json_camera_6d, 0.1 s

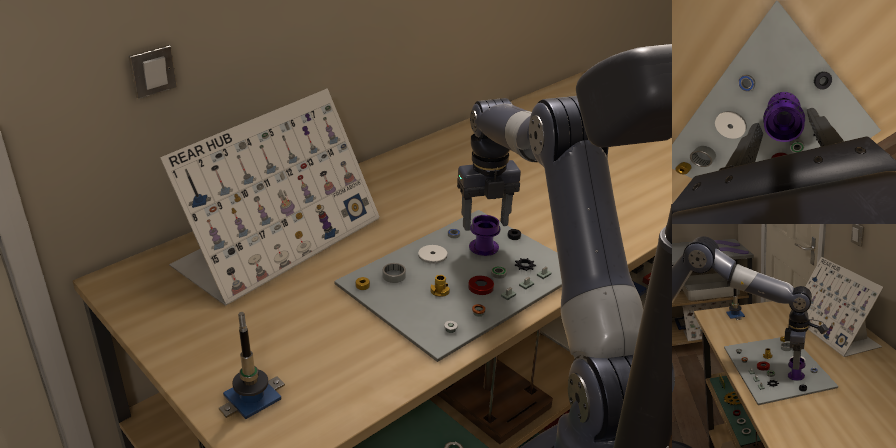R 298 -6 1580, 4 84 54, 99 -12 11, 67. Base. Camera 938, -4 -84 -54
{"arm": {"position": [0.298, -0.006, 1.580], "rotation": [-0.152, -0.531, 0.834, 0.988, -0.117, 0.105], "gripper": 0.067}, "base": [0.000, 0.000, 0.000]}

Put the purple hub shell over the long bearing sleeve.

{"arm": {"position": [0.298, -0.006, 1.580], "rotation": [-0.152, -0.531, 0.834, 0.988, -0.117, 0.105], "gripper": 0.027}, "base": [0.000, 0.000, 0.000]}
